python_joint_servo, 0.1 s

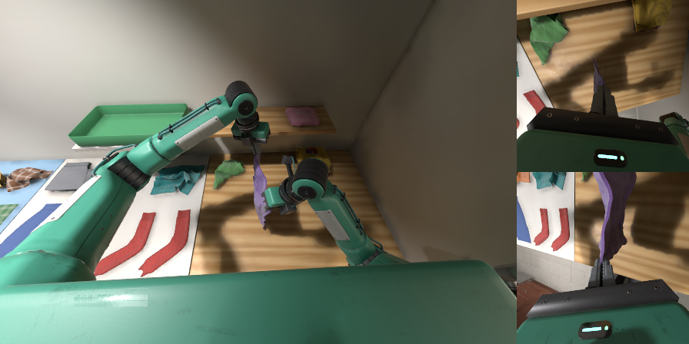R joints 20 15 -35 138 43 -115 50, 378 -47 293, 13 40 -91, 28 -89 -35, 3. L joints 67 16 -62 99 68 -101 50, 571 -21 355, 8 -19 -98, -38 -91 15, 3. Torso joints 808. Base. Head -3 52. Camera 131 -4 792, 62 -3 -79, -5 -100 0
right.servo_j([0.351, 0.269, -0.612, 2.415, 0.752, -2.011, 0.872])
right.gripper.move(0.003)
left.servo_j([1.166, 0.276, -1.083, 1.722, 1.190, -1.763, 0.881])
left.gripper.move(0.003)
torso.move(0.808)
base.move(0.000, 0.000, 0.000)
head.move(-0.050, 0.900)

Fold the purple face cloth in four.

right.servo_j([0.517, 0.380, -0.725, 2.409, 0.927, -2.018, 1.157])
right.gripper.move(0.000)
left.servo_j([1.158, 0.207, -1.094, 1.631, 1.160, -1.769, 1.019])
left.gripper.move(0.001)
torso.move(0.807)
